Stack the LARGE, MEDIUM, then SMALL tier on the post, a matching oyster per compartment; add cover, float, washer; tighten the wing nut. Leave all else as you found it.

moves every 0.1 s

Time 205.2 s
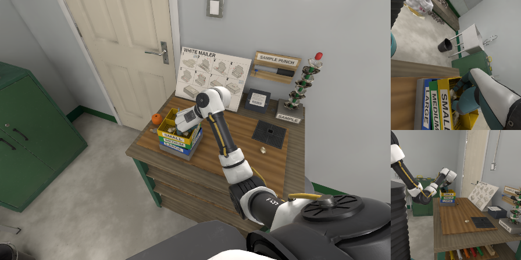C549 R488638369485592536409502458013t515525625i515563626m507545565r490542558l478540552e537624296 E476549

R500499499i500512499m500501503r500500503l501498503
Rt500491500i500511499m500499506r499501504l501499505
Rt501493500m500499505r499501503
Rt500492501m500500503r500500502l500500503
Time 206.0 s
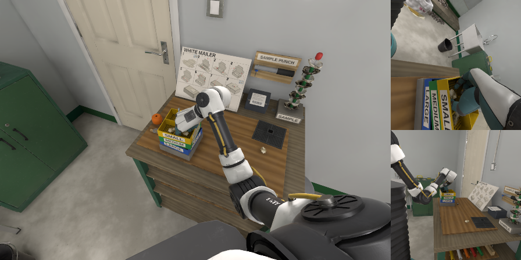C549 R489639369485592536409502458015t515527624i515570625m507544572r490541564l478540558e537623296 E476549

R500498498t501504500r500500497l501500497
R499492498t500499500m500500497r500500497l501501498
R499483498l500501498
R499476498t499493501i499504501m500500505r500500502l500500502
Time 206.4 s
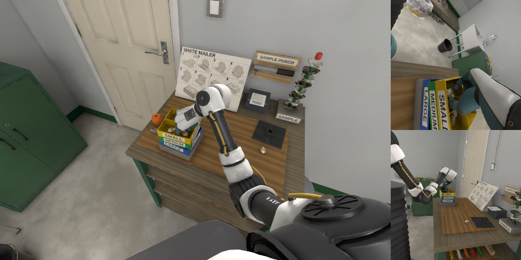C549 R489635368485592536409502458013t515527624i516567625m507543568r490541561l479540555e537623296 E476549

R500474497t500495501r500501504
R500479497
Rr500500502l500500502
hold
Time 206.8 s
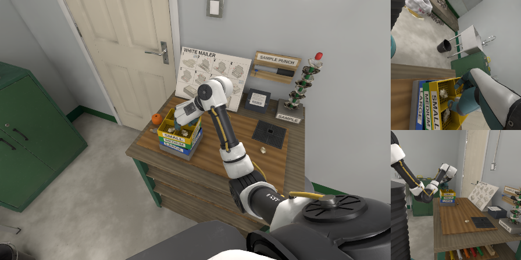C549 R489629368485592536409502458019t515523625i515571626m507543574r490541565l479540558e537622299 E476549

Rr500499501
Rl500499501
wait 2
R503485499500501500500t500489500i500510500
R509473501t500487500i500513500l501500500
R524470505499503499500
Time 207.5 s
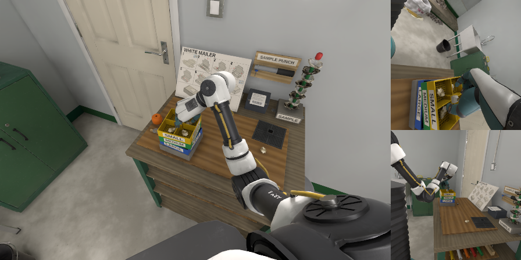C549 R491623368486592536409502459034t515513625i515581626m507543574r490540566l479539560e539620301 E476549

R540480508497505498500
R554496510495508498500
R561509511493511498500
R564519509491513497500
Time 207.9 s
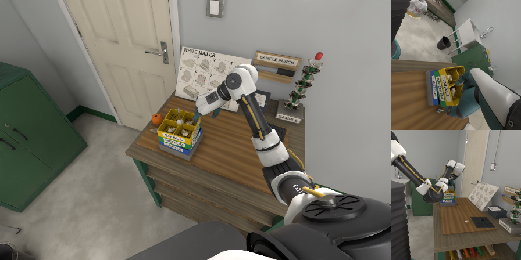C549 R509622372491594532405502468039t515510625i515584626m507543574r490540566l479539560e561614304 E476549

R564522506491514497500
R563525502490514498500
R563526500490515498500
R562528497490515499500
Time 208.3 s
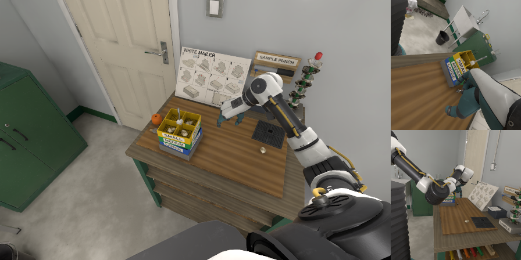C549 R533632373499598520401502485039t515510625i515584626m507543574r490540566l479539560e584604299 E476549

R563529496490515499500
R563530495491514500500
R561530494491513500500
R561531493492512500500
